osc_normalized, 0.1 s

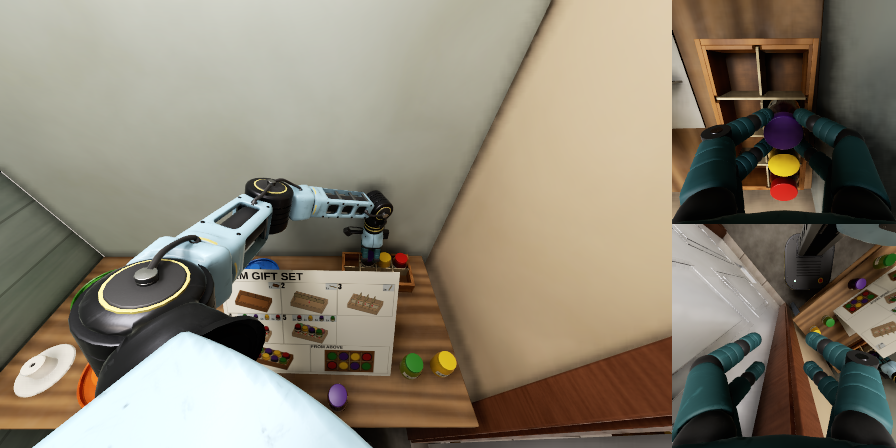R 261 -229 497, 0 0 -100, 0 100 0, 45, tips 19 -31 131, 19 30 131, -19 30 131, -19 -30 131. L 551 270 81, -1 0 -100, 80 60 -1, 19, tips 19 17 130, 19 -19 130, -19 -19 130, -19 18 130. Base. Head 40 45. Camera 114 52 707, 54 45 -71, 64 -77 0

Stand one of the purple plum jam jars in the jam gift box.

[0.000, 0.000, 0.000, 0.000, 0.000, 0.000, 0.19, 0.000, 0.000, 0.000, 0.000, 0.000, 0.000, 0.000, 0.000, 0.000, 0.000, 0.000, 0.000, 0.000, 0.000, 0.000, 0.000, 0.000, 0.000, 0.91, 0.000, 0.000, 0.000, 0.000, 0.000, 0.000, 0.000, 0.000, 0.000, 0.000, 0.000, 0.000, 0.000, 0.000, 0.000, 0.000, 0.000]
